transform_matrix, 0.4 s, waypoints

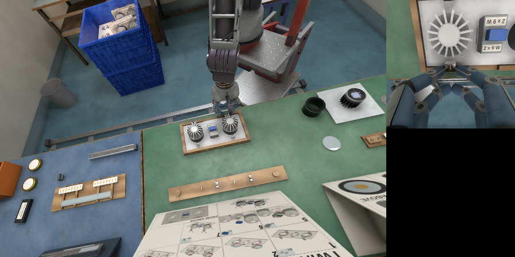R 605 152 47, 0 0 -100, 78 -63 0, 16, tips 18 -16 145, 18 16 146, -18 8 146, -18 -6 146. Base. Camera 926 407 655, -25 -43 -87, -66 73 -17
matrix: 0.626 0.780 -0.002 0.605 0.780 -0.626 -0.002 0.152 -0.003 0.000 -1.000 0.047; gripper: 0.016; thumb: 0.018 -0.016 0.145; index: 0.018 0.016 0.146; middle: -0.018 0.008 0.146; ring: -0.018 -0.006 0.146
base: 0.000 0.000 0.000

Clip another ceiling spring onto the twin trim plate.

matrix: 0.626 0.780 -0.003 0.599 0.780 -0.626 -0.003 0.144 -0.004 -0.001 -1.000 0.098; gripper: 0.031; thumb: 0.018 -0.024 0.146; index: 0.018 0.024 0.146; middle: -0.018 0.022 0.146; ring: -0.018 -0.022 0.147
